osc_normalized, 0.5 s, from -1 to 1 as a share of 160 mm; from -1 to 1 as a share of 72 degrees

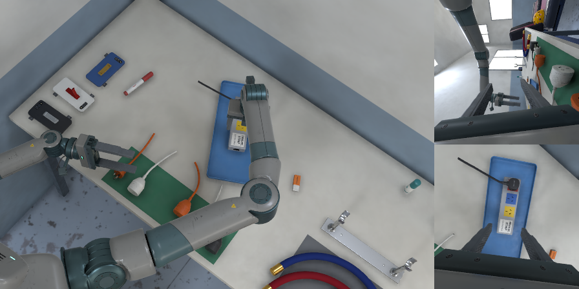R 474 -776 113, 7 -5 -100, -40 -91 2, 82. L 414 -380 166, -49 -87 10, -16 -2 -99, 79. Camera -221 -284 1699, 37 -22 -90, -28 -95 12

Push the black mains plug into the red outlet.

done
